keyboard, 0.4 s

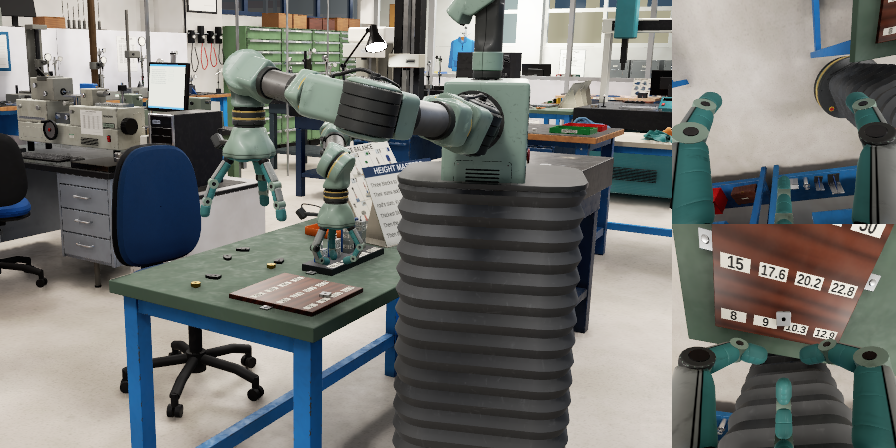R 4 494 1806, 0 100 0, 77 0 64, 39, tips 0 -28 132, 24 13 132, -23 13 132. L -155 278 1395, 0 100 0, 22 0 97, 142, tips 0 82 147, 71 -41 147, -71 -41 147. Base. Camera 582, 0 22 98, 100 -1 0

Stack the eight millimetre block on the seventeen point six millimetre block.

R> a15 f11 w6
